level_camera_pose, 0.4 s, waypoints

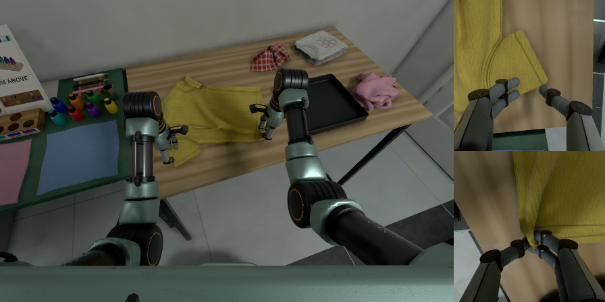R 133 616 463, -16 99 1, 2 0 100, 0, tips 0 -3 142, 12 6 145, -12 3 144. L -183 608 379, 7 100 7, 8 6 -99, 30, tips 0 24 146, 12 -23 147, -12 -23 147. Base. Head 0 57. Camera 1449, 0 84 54, 100 0 0
R533654366484599501502500600000t500500500i500500500m500500500 L454652345507600507508506401030t500500500i500500500m500500500 B500500500 E500500

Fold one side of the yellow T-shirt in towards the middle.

Rt500517489i500483492m500487493 L457655344508600502505501400032
